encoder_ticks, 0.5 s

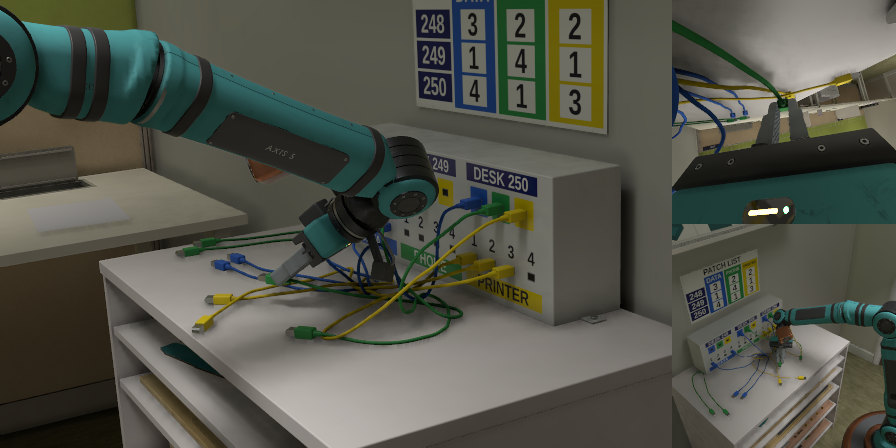R joints 10 12 103 43 96 -128, 673 45 50, -27 74 -62, -94 -34 1, 14. Camera -194 -963 436, 67 70 -24, 71 -70 -6
2163,2180,3225,2537,3135,591,14

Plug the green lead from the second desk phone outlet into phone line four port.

2211,2076,3189,2637,2995,905,0
